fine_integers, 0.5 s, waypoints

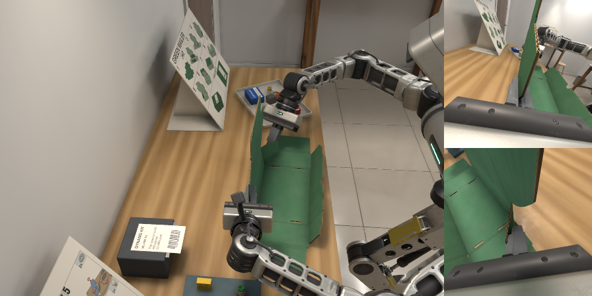R 516 -149 898, 34 57 -74, 86 -51 0, 0. L 557 99 959, -1 -99 -15, -100 1 1, 2. Base. Camera 523 795 1688, 11 -76 -64, -99 -12 -3
51633,-14853,89796,-22983,-13084,-8805,0,55725,9874,95879,13205,-13201,11186,242,0,0,0

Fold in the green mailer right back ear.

51011,-8801,89526,-25816,-10597,-8199,25,55794,9870,95873,13253,-13240,11252,0,3,2,-2
